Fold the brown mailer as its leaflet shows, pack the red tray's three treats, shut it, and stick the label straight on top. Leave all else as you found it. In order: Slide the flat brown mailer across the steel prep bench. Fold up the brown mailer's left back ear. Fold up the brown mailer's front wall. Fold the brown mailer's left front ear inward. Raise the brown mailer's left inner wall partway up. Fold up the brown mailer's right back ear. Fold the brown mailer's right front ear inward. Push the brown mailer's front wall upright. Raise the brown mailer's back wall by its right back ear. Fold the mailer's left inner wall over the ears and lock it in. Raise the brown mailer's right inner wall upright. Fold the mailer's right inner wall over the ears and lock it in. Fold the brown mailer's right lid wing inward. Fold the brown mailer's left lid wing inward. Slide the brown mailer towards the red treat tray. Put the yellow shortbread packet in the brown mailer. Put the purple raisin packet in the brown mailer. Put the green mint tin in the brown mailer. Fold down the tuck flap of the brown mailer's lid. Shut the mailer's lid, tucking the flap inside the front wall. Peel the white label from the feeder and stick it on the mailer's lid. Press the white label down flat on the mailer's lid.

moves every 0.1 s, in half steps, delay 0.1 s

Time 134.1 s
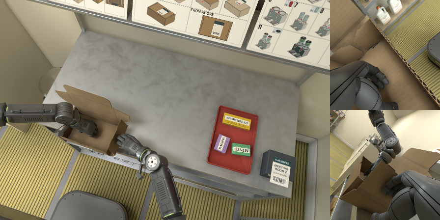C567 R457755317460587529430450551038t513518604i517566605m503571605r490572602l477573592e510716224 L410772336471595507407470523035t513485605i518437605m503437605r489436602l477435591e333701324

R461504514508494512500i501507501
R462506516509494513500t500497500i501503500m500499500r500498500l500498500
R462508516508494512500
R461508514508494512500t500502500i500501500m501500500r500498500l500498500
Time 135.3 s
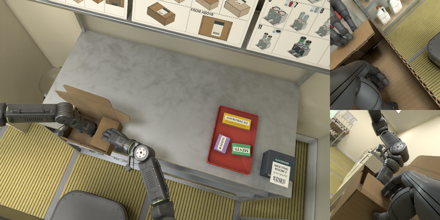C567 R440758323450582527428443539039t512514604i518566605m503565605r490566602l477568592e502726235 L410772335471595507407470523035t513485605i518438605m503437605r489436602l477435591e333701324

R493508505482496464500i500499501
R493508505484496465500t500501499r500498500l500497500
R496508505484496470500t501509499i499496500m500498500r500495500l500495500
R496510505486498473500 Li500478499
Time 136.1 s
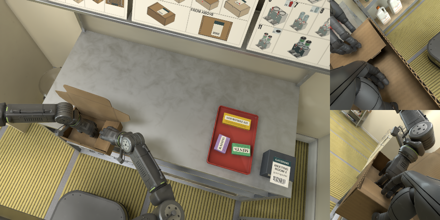C567 R440761324481598510412479543038t513514604i518564605m504565605r489563602l477565592e504717247 L410772335471595507407470523035t513485605i517437605m503436605r489436602l477435591e333701324

R499518506485506471500t500508499i500496499m500499500r500495500l500496500
R499518506486508473500l500496500
R501518504487508477500t500508499i500496500m500498500r500499500l500497500
R501520504492508484500m500498500r500499500l500498500
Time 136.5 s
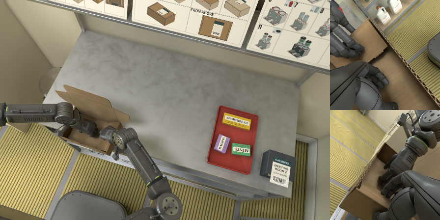C567 R440763325496600503411495546034t513516604i517561605m504564605r490562602l477562592e502716253 L410772336471595507407470523035t513485605i517437605m503437605r489436602l477435591e333701324

R502522503492510488500t500507499i500498500m500498500l500498500
R504522502495506493500t501509499i500497500m500497500l500498500
R506518501498492497500t501510499i500497500r500498499
R506514498501476502500t501511498i500496499m500497499r500497499l500498500
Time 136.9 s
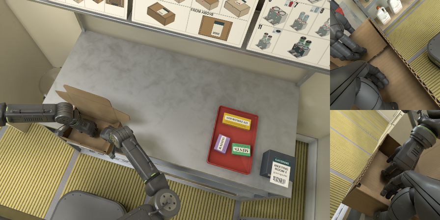C567 R440766325504600498414505550029t512519604i517559605m504562605r490562602l477560592e501716255 L410772336471595507407470523035t513485605i518437605m503437605r489436602l477435591e333701324

R507510495501466504500t501512498i500495499m500496500l500498500 Lm500501500
R507510495502462506500t501512497i500494499m500496499l500497500
R505508494503460508500t501512497i500493498
R507508493502464506500t500512497i500491498m500496499l500498500
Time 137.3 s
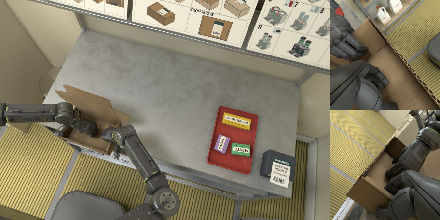C567 R442768325503600499407504537021t513524603i517557605m504559605r490559601l476557592e500716256 L410772336471595507407470523035t513485605i518437605m503437605r489436602l477435591e333701324

R505508494501474504500t500512497r500499500 Lm500499500
Rt499511497i500491498 Li501479500
Rt498507498i500492498
Rt497503499i501493499m500498500
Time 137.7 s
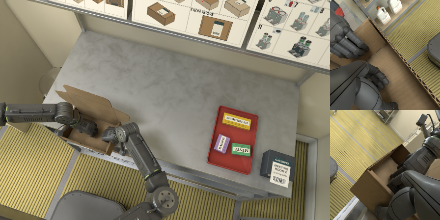C567 R442768325501600500402501522019t515526603i517559605m503558605r490559601l476555592e499716257 L410772336471596507407470523035t513485605i518436605m503437605r489436602l477435591e333701324

Rt497501500i501494499m500499500r500501501
Rt497501500i501492499 Li501479499
Rt499510497i500487497m501496499r500499500
Rt501520493i500482495m501493498r500497499
R504508495502498506500t501520492r500497499
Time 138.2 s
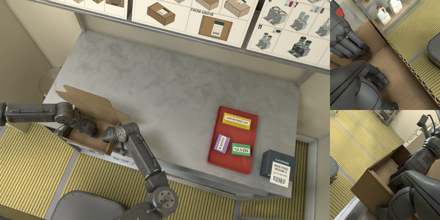C567 R442768325501600500402500521020t513526603i517558605m504558605r490558602l476555592e499716257 L410772336471596507407471523035t513485605i518437606m503437605r489436602l477435591e333701324

R504508495502498513500t501522492i500481494m500493498r500497500l501499500
R504508495504498519500t501522491i500481494m500493498r500498500
R505506497503500522500t501523490i501480493r500498500e505508482
R505506497502500518500t502524490m500492498r500497499
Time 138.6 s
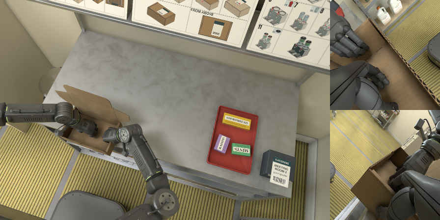C567 R442768324493600502402493521017t512527603i516557605m503557605r490555602l477554592e499717256 L410772336471596507407470523035t513485605i518437606m503436605r489436602l477435591e333701324

Li500479499
R502506496502498511500
R502506496503498515500
R502506496505498521500
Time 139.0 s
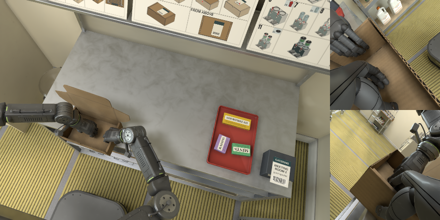C567 R442768324486599503403486521017t513528603i518557605m503556605r490555601l477554592e500718254 L410772336471596507407470523035t513485605i518437605m503436605r489436602l477435591e333701324

R502506496504500524500
R502506496505500521500
hold
hold
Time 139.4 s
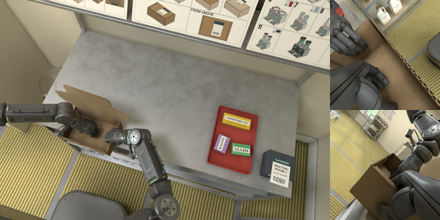C567 R443768324476597506405475521011t513531602i518554605m503553604r490553601l477554592e500720251 L410772335471595507407470523035t513485605i518438605m503437605r489436602l477435591e333701324

Rt501518492m501496497 Li500478499
hold
Rm500498499
Rt502519492i498485494m500496500l500497500 Li501477499
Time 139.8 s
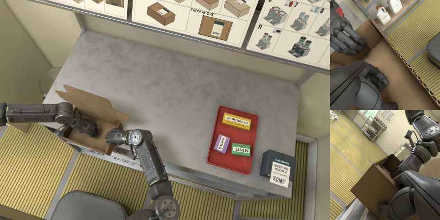C567 R443769324474596506406474521005t512533601i518550603m504550602r490553601l477554592e500721251 L410772335471595507408470523035t513485605i518438605m503437605r489436602l477435591e333701324

R493502500
R491502501496498491500t503519492
R489502502493498476500l500499500
R487502502491498462500m500497498
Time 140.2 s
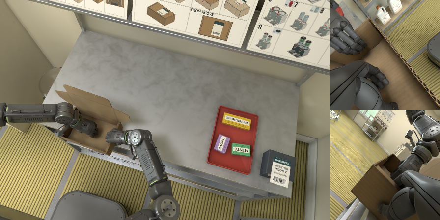C567 R443768324477597505405476520004t511532602i516549604m504549603r490553601l477551592e500720251 L410772335471595508408470523035t513485605i518437605m503437605r489436602l477435591e333701324

R487502502492500457500 Li501477499
R489504502493500461500
R492506503495500467500 Li501477499
R492510503496500476500t504522490i501488495
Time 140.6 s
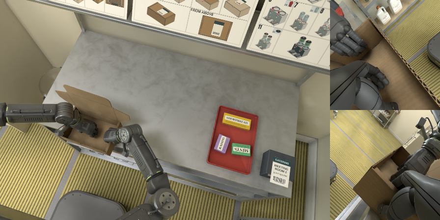C567 R443769324499600500402499521004t511531602i516548603m504548602r490553601l477551592e500716256 L410772336471595507407470523035t513485605i518437605m503437605r489436602l477435591e333701324

R494512502496500481500 Li501477499
R494516502496500483500
R494518502496500483500
R496518501497500485500
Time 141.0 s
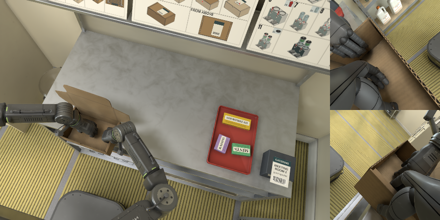C567 R443769324511599498403511521004t512531602i516548603m504548602r490553601l477551592e498715259 L410772335471595508407470523035t513485605i518437605m503437605r489436602l477435591e333701324

Rt504524488i500490496m500499500 Li501477499
hold
hold
hold
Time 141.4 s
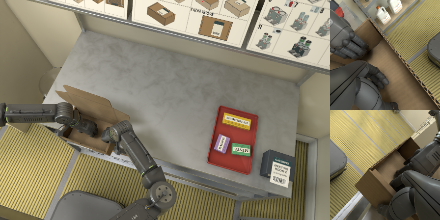C567 R443769324516599498404516521004t513531602i516548603m504548602r490553601l477551592e498714261 L410772335471595508407470523035t513485605i517437605m503437605r489436602l477435591e333701324

R497514499498498501500
R497514499498498504500
R499510498502498518500
R502506499505500533500e514510471 Li502477499
R503502498509500545500
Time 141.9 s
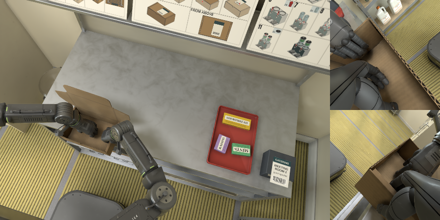C567 R443769324512599498403512521004t512531602i516548603m504548602r490553601l477551592e498714261 L410772335471595507407470523035t513485605i518437605m503437605r489436602l477435591e333701324

R503498498510500546500
R502498499508500536500
R497500499506500523500
R496500501504500517500t504522490i501487495m500497499 Li501477499
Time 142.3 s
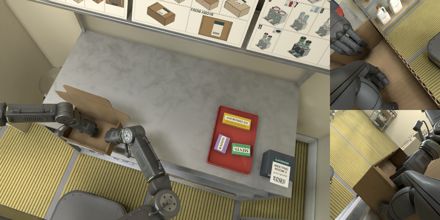C567 R443769324490599502403489521004t512532602i516549604m504549603r490553601l477551592e500717255 L410772336471595507407470523035t513485605i518437605m503437605r489436602l477435591e333701324

R496502501504498519500
R497502499504498524500 Li500477499
R497502499504500524500
R494502499504500517500i499486494m500496498 Li500478499
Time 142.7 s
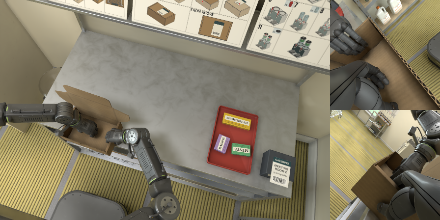C567 R443769324480598504404479520004t513533602i518550604m504549603r490553601l477551592e500719252 L410772336471595507407470523035t513485605i518437605m503437605r489436602l477435591e333701324

R494502499502500511500t503521490
hold
Li500478500
hold
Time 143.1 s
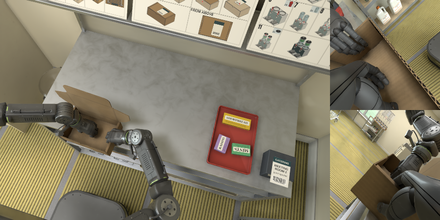C567 R443769324474597506406474520004t513533602i518550604m504549603r490553601l477551592e500720251 L410772336471595507408470523035t513485605i518437605m503437605r489436602l477435591e333701324

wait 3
Li500477499
hold
hold
R493500500500500500500
R490500500498500487500t503520491i498485493m500495497 Li500476499
R488500501494498473500
R487500502492498460500
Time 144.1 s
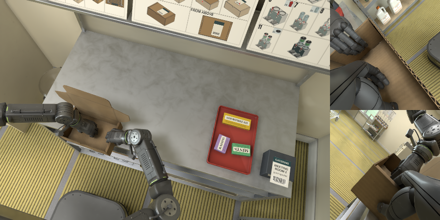C567 R443769324478597505405478521004t512533602i516549604m503549603r490553601l477551592e500720251 L410772335471595507408470523035t513485605i518438605m503437605r489436602l477435591e333701324

R487500502491500458500 Li500476498
R489504502494500463500t505521490i502487494m501496498
R491506501495500472500
R492508503496500476500
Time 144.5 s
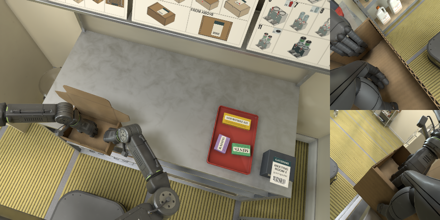C567 R443769324500600500402500521004t513532602i516548604m504548602r490553601l477551592e500716256 L410772335471595507408470523035t513485605i517437605m503437605r489436602l477435591e333701324

R493512500496500481500 Li501476499
R493514500495500482500
R494516499496500483500
Rt503523489m500499500 Li501477499
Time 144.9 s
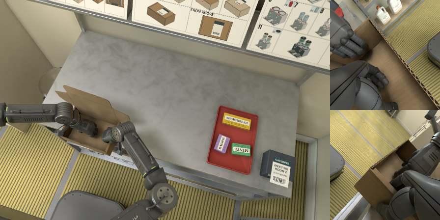C567 R443769324512599498403512521004t513531603i517548603m504547602r490553601l477551592e499714260 L410772335471595508407470523035t513485605i517437605m503437605r489436602l477435591e333701324

hold
R497514499
Li501478500
Rt503525487i500490496
Li501479500
hold
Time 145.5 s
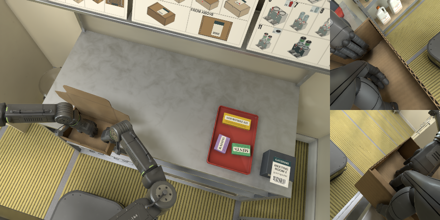C567 R443769324516599497404516521004t513531603i517548603m504547602r490553601l477551592e498714262 L410772335471595508407470523035t513485605i518437606m503437605r489436602l477435591e333701324

Li501478499
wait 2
R499512498501498509500
R501508497504498524500
R502504496507498539500
R503500498508500548500e515518458
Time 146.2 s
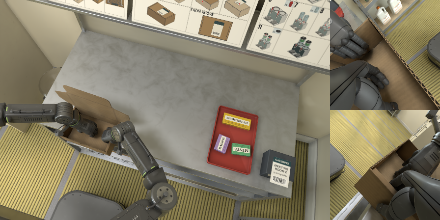C567 R443769324509600499403509521004t513531602i517548603m504548602r490553601l477551592e498714260 L410772335471595507407470523035t513485605i518437605m503437605r489436602l477435591e333701324

R502498499508500543500t503523489 Li501477499
hold
R497500499505500518500
R494500499505500518500
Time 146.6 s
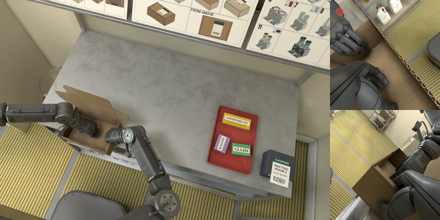C567 R443769324489599502403489521004t513532602i517549604m504549603r490553601l477551592e500717255 L410772336471595507407470523035t513485605i518438605m503437605r489436602l477435591e333701324

R496500498505500521500
R497502499504500524500i500487494m500496498
R497502499505500521500 Li500476498
Rt503521490
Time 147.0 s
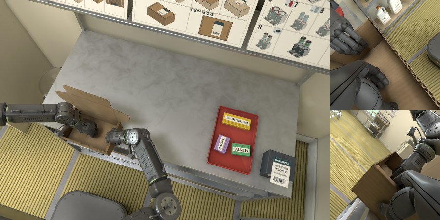C567 R443769324478598505405478521004t513533602i518549604m504549603r490553601l477551592e501719252 L410772336471595507407470523035t513485605i518438605m503437605r489436602l477435591e333701324

hold
R493500500501498504500i498486494 Li500476499
hold
hold
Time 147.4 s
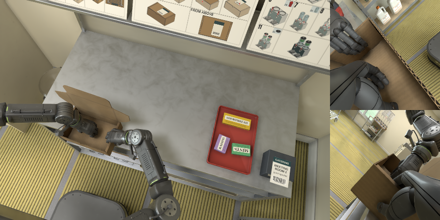C567 R443769324475597506406474520004t513533602i517550604m504549603r490553601l477551592e500720251 L410772336471595507408470523035t513485605i518437605m503437605r489436602l477435591e333701324

R493500500
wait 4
Li500477500
hold
Rt504520491
hold
hold
R491500501498500494500
R490500500495500479500 Li500476498
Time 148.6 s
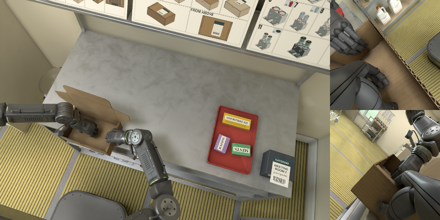C567 R443769324474597505406474520004t513533602i516549604m504549603r490553601l477551592e500720251 L410772335471595507408470523035t513485605i518438606m503437605r489436602l477435591e333701324

R488500501494500466500
R487500502492500457500
R487500502492500460500 Li500476499
R489504502495500467500m500496498 Li500476499
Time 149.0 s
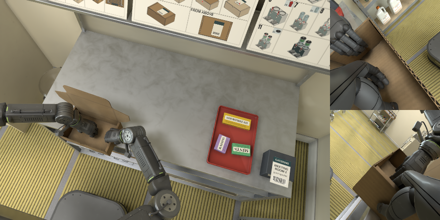C567 R443769324493600502402493521004t513532602i516549604m504549603r490553601l477551592e500717254 L410772335471595507408470523035t513485605i518437605m503437605r489436602l477435591e333701324

R491506501495500475500
R493510500495500479500t503522490 Li500476499
R494512502495500482500
R494514502496500483500
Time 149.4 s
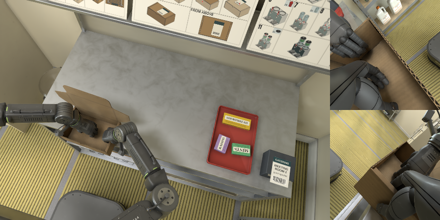C567 R443769324508600499403508521004t513531603i516548603m504548602r490553601l477551592e499714259 L410772335471595507407470523035t513485605i517437605m503437605r489436602l477435591e333701324

R496516501497500485500m500498499
hold
hold
Rt503525488i501490497m500500501 Li501477499
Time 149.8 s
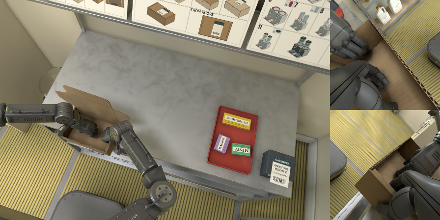C567 R443769324516599497404516521004t513531603i516547603m504547601r490553601l477551592e498713262 L410772335471595507407470523035t513485605i517437605m503437605r489436602l477435591e333701324

hold
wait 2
Rt502519492i499492497
R496512498499498503500t500507498i499497499
R496510498t500499500i500501500m500501500r500501500
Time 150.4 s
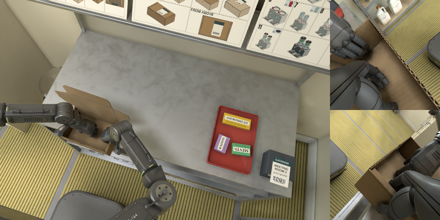C567 R443769324516599497404517521005t514531603i518548603m504548603r490553601l477551592e498713262 L410772335471595507407470523035t513485605i517437605m503437605r489436602l477435591e333701324

R497508499t500499500m500502500r500502500l500502500 Li501478499
Rt500499499i501502500m500503500r500503500l500503500
R500496500t500499499i500503500m500503500r500503500l500504500
R500496500499500503500t500495500i500507501m500506501r500506501l500507500
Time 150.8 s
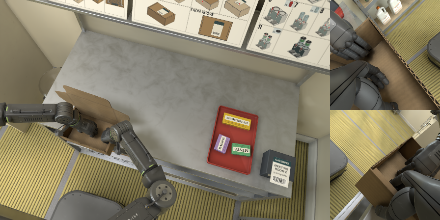C567 R442771324515599497403516521010t513527603i518550604m504550603r490555601l477553592e498714262 L410772336471595507407470523035t513485605i518437605m503437605r489436602l477435591e333701324

R500488500t500488501i500511501m500511502r500510501l500509500e506488501 Li501478500
R500454500t499489501r500507501l500509500
R502416499t499493501i500506501m500507501r500503501l500506500 Li500479500
R514402500500508500500
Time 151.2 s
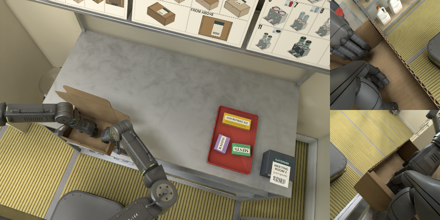C567 R442766324514599497403515521031t513517604i518560605m504561604r490564602l477563592e498712262 L410772336471595507407470523035t513485605i518437606m503437605r489436602l477435591e333701324

R527414501500516500500i499502501
R533450502500520500500 Li500478499
R530484501500518500500
R520512501500512500500
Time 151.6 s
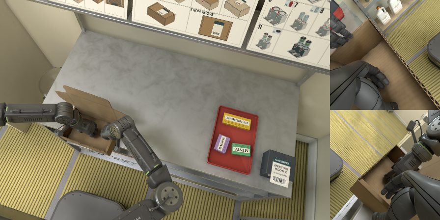C567 R446754324514599496405515528035t513515604i517563606m504563605r490564602l477565592e502706260 L410772335471595507407470523035t513485605i518437606m503437605r489436602l477435591e333701324

R510524500
R504522499
R504514499i500500499m499501501
R502488496499502498500m499501502
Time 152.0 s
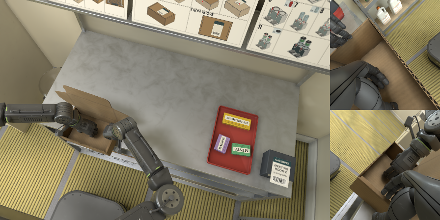C567 R447755324513599496406514532035t513515604i517564606m504562603r490564602l477565592e503707259 L410772335471596507407470523036t513485605i517436606m503437605r489436602l477435591e333701324

R497460492498502497500m499502503
R483436482497506495500i501499500e508464509 Li501479498
R470428474495506493500e511450512
R473448478497506495500e508456512
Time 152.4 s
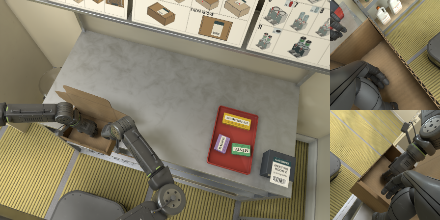C567 R446749323515599495407516534036t512515604i518563605m503564606r490564602l477565592e504704259 L410772336471595507407470523035t513485605i518437605m503437605r489436602l477435591e333701324

Rm500499499
R494490495i499500500
hold
R500500500500500500500 Li500479500
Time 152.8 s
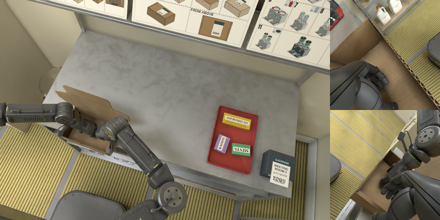C567 R444744320517598494408518535035t512515604i518563605m503563605r490564602l477565592e505699260 L410773336471595507407470523035t513485605i518437604m503437605r489436602l477435591e333701324

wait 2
R507498500496512508500t500494500i500506500m500506500r500506500l500506500
R516494501491526516500t500489500i500512500m500512500r500512500l500511499 Li500480501
R523492501487536521500t500486500i500514500m500514500r500513500l500513498 Li500481501
R526492502487540523500r500510500
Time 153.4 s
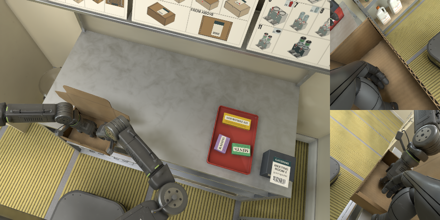C567 R444743320513599491410515540046t512510604i517569605m503569605r490570603l477571592e506699259 L410772336471595507407470523035t513485605i518437605m503437605r489436602l477435591e333701324

R524494500487542523500
R524492500487542523500
R524492500487542523500
R524492500487542523500
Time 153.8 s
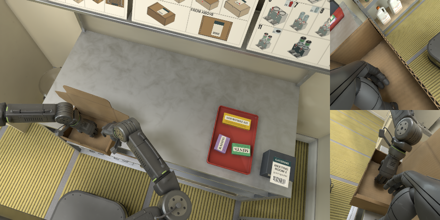C567 R448742320497598483420508559065t512500604i517578605m503578605r490579603l477580590e509700253 L410772335471595507407470523035t513485605i518438606m503437605r489436602l477435591e333701324

R526494502487542523500 Li500479499
R524494500485542525500
R526494499485542525500
R526494499485542525500
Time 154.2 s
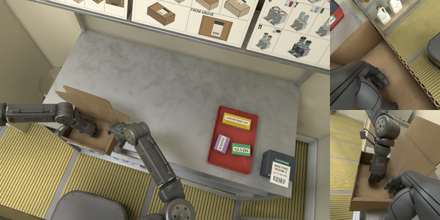C567 R451741320479595478435503576066t512500604i517578605m503578605r490579603l477580590e511700247 L410772335471595507407470523035t513485605i518438605m503437605r489436602l477435591e333701324

R525494498487542523500
R523494499487542523500
R523494499487540523500 Li501479499
R522494500487540523500 Li501478499
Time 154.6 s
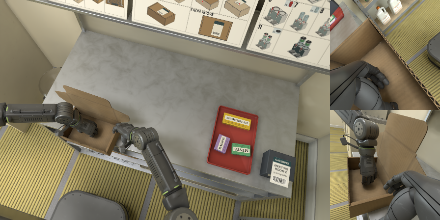C567 R455739320461589478455502589066t512500604i517578605m503578605r490579603l477580590e513699241 L410772335471595507407470523035t513485605i518438605m503437605r489436602l477435591e333701324

R523496501487542523500
R522496500487542523500
R522496500487542523500e509486470
R521496503487542523500
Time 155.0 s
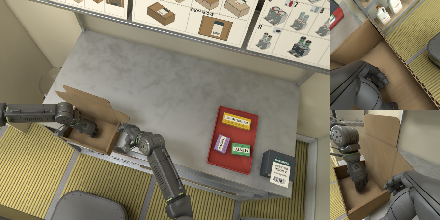C567 R458738320444581483476504597066t512500604i517578605m503578605r490579603l477580590e515699235 L410772336471595507407470523035t513485605i518437605m503437605r489436602l477435591e333701324

R519498504485542525500
R518498505485542525500
R518498505487540523500
R520500511487538521500
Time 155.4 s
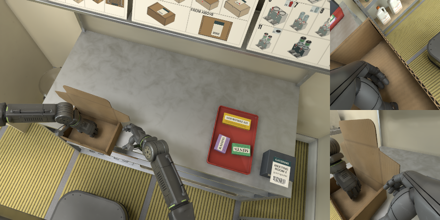C567 R461737320431572492499510599066t512500604i517578605m503578605r490579603l477580590e516697230 L410772336471595507407470523035t513485605i518437605m503437605r489436602l477435591e333701324

R531504542491528516500 Li500478499
R544510579
R550516612498508504500
R545520627
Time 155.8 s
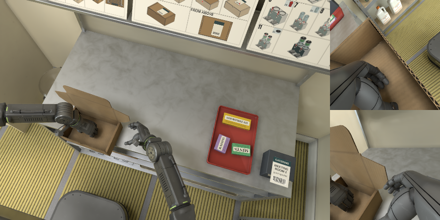C567 R466737326423564500515517598066t512500604i517578605m503578605r490579603l477580590e516698231 L410772335471595507407470523035t513485605i517437605m503437605r489436602l477435591e333701324

R528526626e456534613
R508528615e451528609 Li500478500
R479526590e456520588
R458522563e464516564 Li500479500
